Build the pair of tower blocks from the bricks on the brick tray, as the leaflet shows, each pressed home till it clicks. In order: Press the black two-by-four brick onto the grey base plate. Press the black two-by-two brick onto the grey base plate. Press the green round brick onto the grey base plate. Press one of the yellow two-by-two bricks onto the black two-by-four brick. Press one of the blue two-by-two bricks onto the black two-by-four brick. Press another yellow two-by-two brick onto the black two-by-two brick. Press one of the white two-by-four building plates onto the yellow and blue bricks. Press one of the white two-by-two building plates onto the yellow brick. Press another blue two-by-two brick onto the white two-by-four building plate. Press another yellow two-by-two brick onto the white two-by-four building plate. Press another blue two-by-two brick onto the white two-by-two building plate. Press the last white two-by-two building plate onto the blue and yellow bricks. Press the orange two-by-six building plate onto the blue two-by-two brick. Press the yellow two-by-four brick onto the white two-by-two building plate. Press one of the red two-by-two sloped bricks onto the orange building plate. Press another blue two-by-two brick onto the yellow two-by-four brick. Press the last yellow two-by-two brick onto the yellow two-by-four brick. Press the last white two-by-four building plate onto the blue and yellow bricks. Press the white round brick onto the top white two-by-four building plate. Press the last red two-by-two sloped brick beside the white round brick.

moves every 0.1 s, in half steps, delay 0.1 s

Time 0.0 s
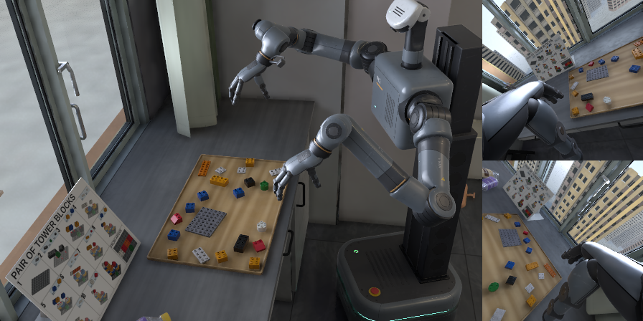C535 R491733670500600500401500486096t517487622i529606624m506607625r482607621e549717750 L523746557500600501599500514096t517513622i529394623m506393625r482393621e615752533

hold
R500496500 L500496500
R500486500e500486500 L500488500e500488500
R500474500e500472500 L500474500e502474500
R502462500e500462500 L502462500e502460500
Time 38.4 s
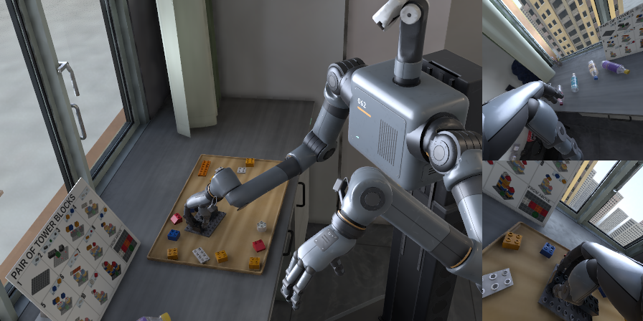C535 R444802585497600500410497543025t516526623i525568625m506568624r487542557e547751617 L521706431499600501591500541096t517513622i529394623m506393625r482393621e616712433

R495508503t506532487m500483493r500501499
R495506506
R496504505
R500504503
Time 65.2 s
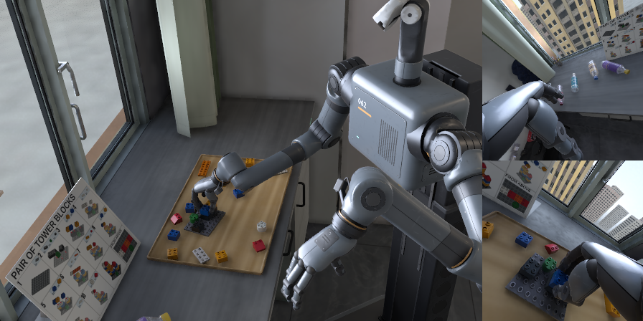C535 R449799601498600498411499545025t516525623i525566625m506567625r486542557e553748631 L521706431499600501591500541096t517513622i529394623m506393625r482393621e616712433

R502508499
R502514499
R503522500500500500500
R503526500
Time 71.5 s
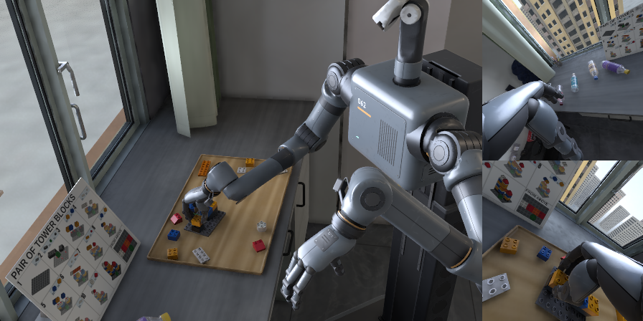C535 R443797586500600500410500544025t516524623i525566625m506566625r487542557e541747625 L521706431499600501591500541096t517513622i529394623m506393625r482393621e616712433

R498504501498504501500
R495508503498506501500
R495510503498504501500
R496510505
R497508507
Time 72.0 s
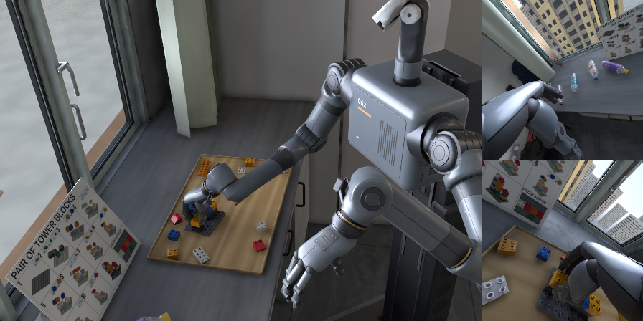C535 R442798586499600499411500546025t516524623i525566625m506566625r487542557e541747624 L521706431499600501591500541096t517513622i529394623m506393625r482393621e616712433

R496506505
hold
Rt506535487r500501499
hold
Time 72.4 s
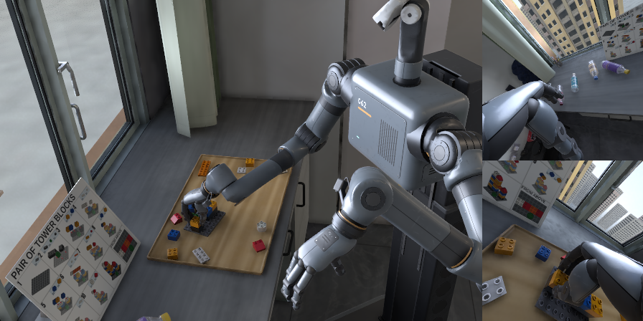C535 R442799587499600499411500546025t516524623i525566625m506566624r487542557e540747624 L521706431499600501591500541096t517513622i529394623m506393625r482393621e616712433

hold
R501508502
R501516502
R504522502
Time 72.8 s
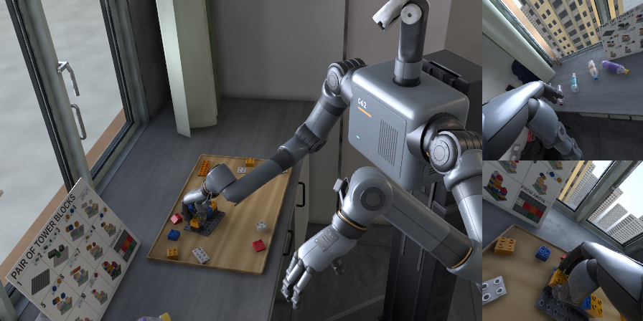C535 R441800587499600499411499546025t517524624i525566625m506566624r486543556e540747624 L521706431499600501591500541096t517513622i529394623m506393625r482393621e616712433

R504526502
hold
R504522502t504535487
hold
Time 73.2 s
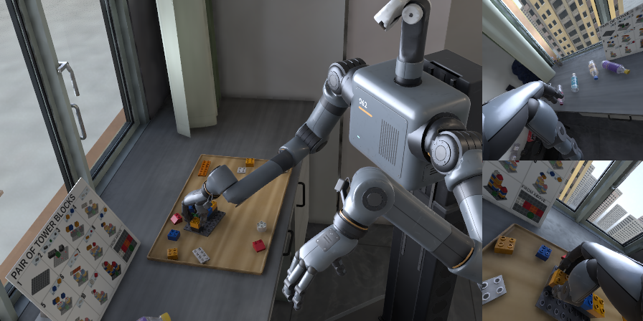C535 R442800587498600499411499546025t517524623i525566625m506566624r486543556e541747624 L521706430499600501591501541096t517513622i529394623m506393625r482393621e616712433

hold
R503514500t502518495i499490497m500491497
R503506500t501500500i500499500m500499500e496496505
R500502500t500499500i500501500m500501500
R500498500t500499500i500502500m500502500
Rt500499500i500502500m500502500
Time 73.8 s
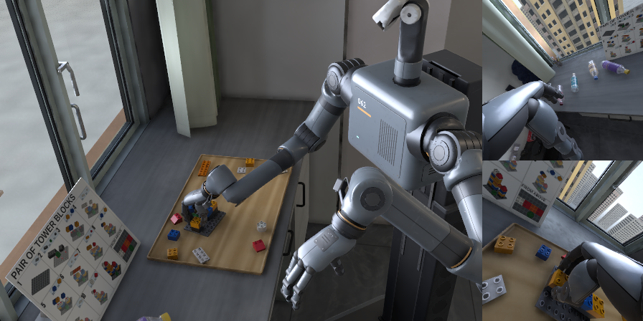C535 R442800587499600499411500546030t517521624i525567625m506568625r486543556e540747625 L521706431499600501591500541096t517513622i529394623m506393625r482393621e616712433

R502494499t500499500i500503500m500502500
R500476500t500493500i501509500m500508500r500498504
R500458500t500492500i501511500m500510500r500497506
R500466500t500495500r500498508
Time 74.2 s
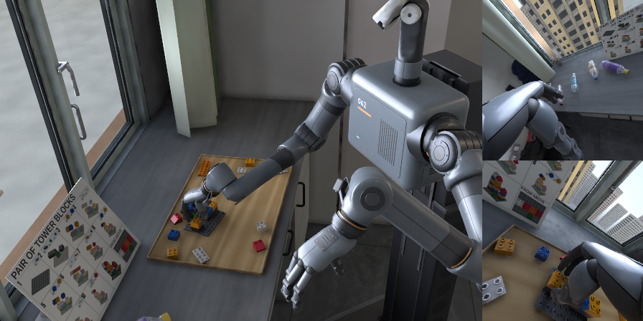C535 R442796587499600499411500546043t517516624i526576625m506575625r487541559e540746625 L521706431499600501591500541096t517513622i529394623m506393625r482393621e616712433

Ri500503500m500504500
Rr500500504
hold
Rr500500502
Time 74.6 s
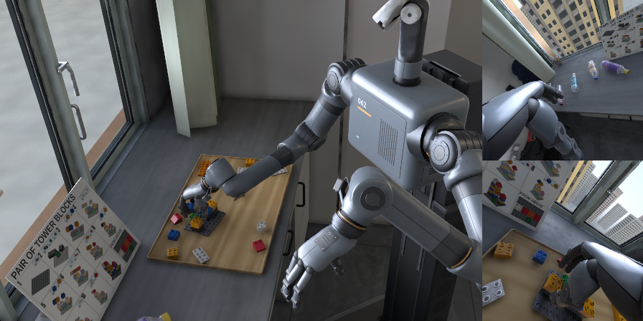C535 R442794587499600499411500546048t517514624i526579625m506579625r487540566e540746625 L521706431499600501591500541096t517513622i529394623m506393625r482393621e616712433

Rt500497500i500504500m500496498r500500501
Rt500489501i501512501m500480488
Rt500480500i502520500m500468469
Rt500478498i502518499m500473460
Rt500484497i501513497m500486469
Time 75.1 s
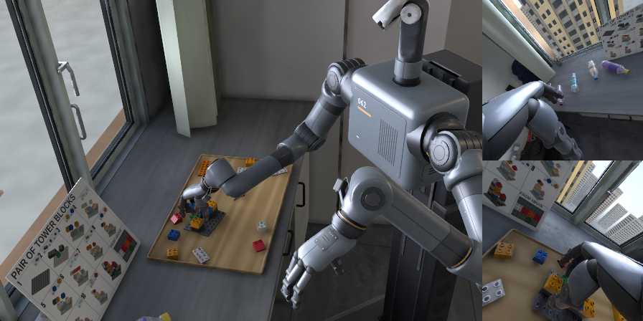C535 R442794587499600499411500546058t517499624i528596626m506551602r487540566e540746625 L521706431499600501591500541096t517513622i529394623m506393625r482393621e616712433

Rm500497486
Rm500498493
Ri500502500m500500495
Rm500500496
